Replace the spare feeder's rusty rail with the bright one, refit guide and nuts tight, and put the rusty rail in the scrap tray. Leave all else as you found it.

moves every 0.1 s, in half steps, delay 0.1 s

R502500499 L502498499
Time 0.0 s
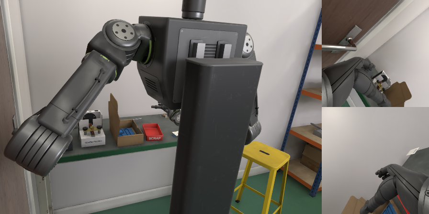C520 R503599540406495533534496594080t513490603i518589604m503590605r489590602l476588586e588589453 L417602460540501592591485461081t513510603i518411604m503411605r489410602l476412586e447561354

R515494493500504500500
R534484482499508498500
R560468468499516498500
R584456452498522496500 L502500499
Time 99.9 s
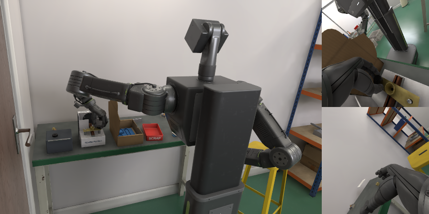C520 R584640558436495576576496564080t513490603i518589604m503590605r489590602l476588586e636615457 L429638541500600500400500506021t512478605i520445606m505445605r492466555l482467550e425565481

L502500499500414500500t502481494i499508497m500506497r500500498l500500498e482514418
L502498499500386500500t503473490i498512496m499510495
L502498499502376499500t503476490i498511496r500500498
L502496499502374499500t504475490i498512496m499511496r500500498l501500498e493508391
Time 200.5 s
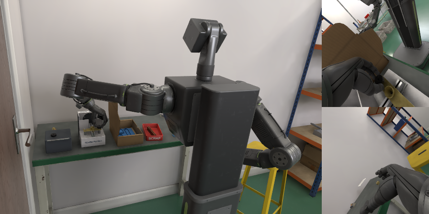C520 R583640556436495576577496564080t513490603i518589604m503590605r489590602l476588586e635615456 L429636541499600499405499469022t514479605i520443605m505444605r492464547l482465543e421565467

L505484497502364499500t501503499i500499500r500501501l500500501
L504490500502372499500t500502500m500498500l500501503
L504498500502378499500t499501500i500499500r500501505e504508432
Re499500498 L504502500502386499500t498500500r500501504l501502504e504520452
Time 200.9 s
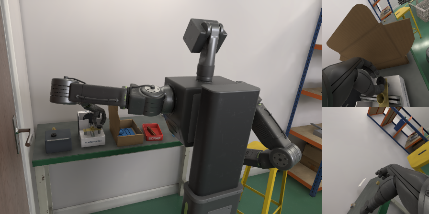C520 R583640556436494576577496564080t513490603i518589604m503590605r489590602l476588586e635615456 L429634541499600498464498407027t514481604i520442605m505441605r492465549l482466545e421565451

L504508500502392499500l500500503
L503514501504412500500t499500500r500500502
L502518504505434502500r500500502l500500501
L502516504503464501500l500500501
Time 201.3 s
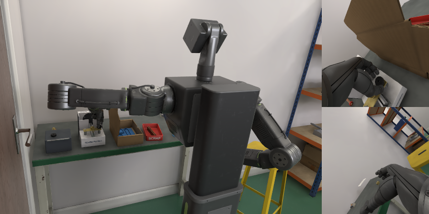C520 R583640556436494576577496564080t513490603i518589604m503590605r489590602l476588586e635615456 L429636541500600499515499401027t513481604i520441605m505441605r492466552l481466548e421568448

L501508502r500500502
Ll500500501
L502500499500498500500r500500502l501501502
L502498499
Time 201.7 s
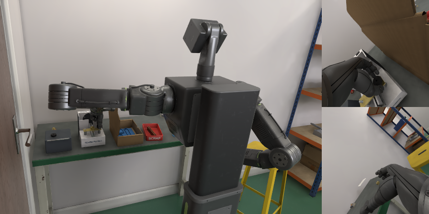C520 R583640556436494576577496564080t513490603i518589604m503590605r489590602l476588586e635615456 L429637541500600500525500403028t513481604i520441605m505441605r492466554l482466549e421568449

hold
Lt500498500i500501500m500502500
L499498498500502500500t500495500i500503500m500504500
L497500499501506502500
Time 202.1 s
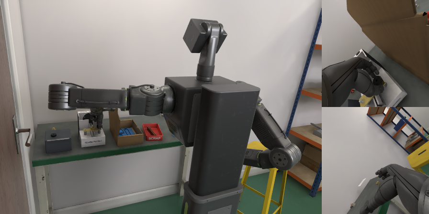C520 R583640556436494576577496564080t513490603i518589604m503590605r489590602l476588586e635615456 L429637541500600500526500403025t513479604i520442605m505442605r492466555l482467550e421568449

L497500499501510502500t500496500i500504500m500504500
L500500500500518500500t500501500i500503500
L502500499497546499500i500503501
L502500499497576499500t500489497i499503499m500504498r500500499l500500499
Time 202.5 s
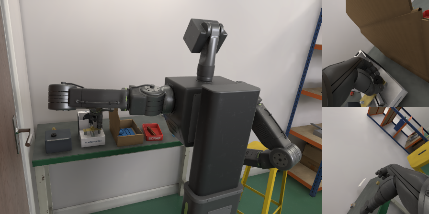C520 R583640556436494576577496564080t513490603i518589604m503590605r489590602l476588586e635615456 L429637541500600500514500401021t513479605i520445605m505445605r492466555l482467550e421568448

L499500498500600500500t501479493i499507497m500508496r500500497l500500498
L500498500503610501500t503471488i498512495m500512494
L503496501504616500500t502474489i498513495m500512495l501500498
L504496503502620499500i498514495m500512495r500500498l501500498
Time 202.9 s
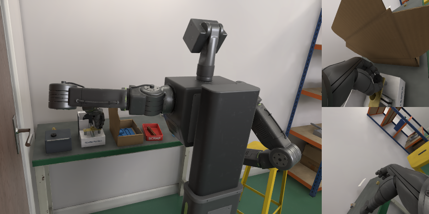C520 R583640556436494576577496564080t513490603i518589604m503590605r489590602l476588586e635615456 L428638541499600499455499411016t514474603i520444605m505446604r492466553l482467548e420568452

L505496502501624497500r500500498
L505496502501626497500r500500498l500500498
L507496501502620499500m499512495r500500498l500500498
L506496499502606499500e512504592
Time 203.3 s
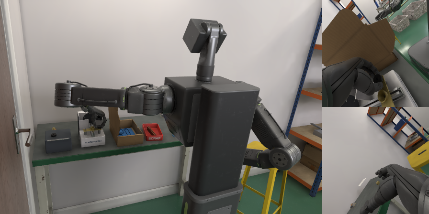C520 R583640556436495576577496564080t513490603i518589604m503590605r489590602l476588586e635615456 L428638541500600501404500471016t514474604i520445605m505447604r492466550l483467546e421571467

L506498499500592500500t501475490r500500498l500500498e515484590
Re501498502 L506496499498572501500e518462580
L504496500499544503500t500476490i499512496m500510496r499499498l500499498
L504496498499520503500
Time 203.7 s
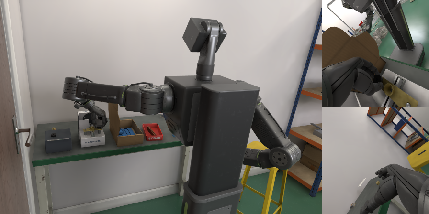C520 R583640556436495576577496564080t513490603i518589604m503590605r489590602l476588586e635615456 L429638541501600500400501508016t514475604i520445604m504448604r492466549l482467544e423568480

L504496498t500477491i499511497m500508497
Lt500478491r500499499l500499499
Lt500479492i498510497
L504496500498494501500t499488496i499506498m500505498
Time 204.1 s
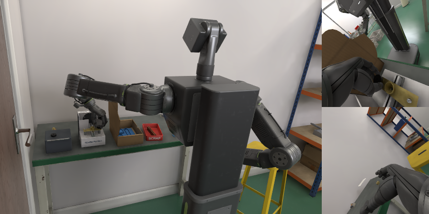C520 R583640556436495576577496564080t513490603i518589604m503590605r489590602l476588586e635615456 L429638541501600500401501511016t514475604i520445605m504448604r492465547l482466543e423567481

L504494500500484500500t500499500i500501500m500501500r500501500l500501501
L504490498501456502500t500501500i500499500m500499500r500501501e490490465
L504484498501418502500t500501500i500498500m500498500
L503480496499382503500t500501500i500497500m500497500
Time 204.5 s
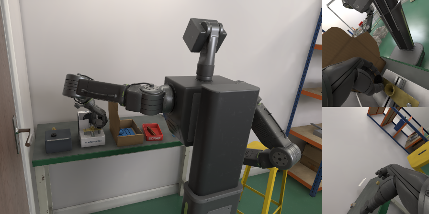C520 R583640556436495576577496564080t513490603i518589604m503590605r489590602l476588586e635615456 L429636541500600500402500480021t514479604i521444605m504446605r492466548l482467544e422566475

L503478496500362500500t500501500i500497500m500497500
L503480496500360500500t501501499i500498500m500497500
L504486498502366499500t500502500m500497500r500500502l501500501e499504394
L504494500502374499500t499502500m501497500r500499504l500500503e504508419
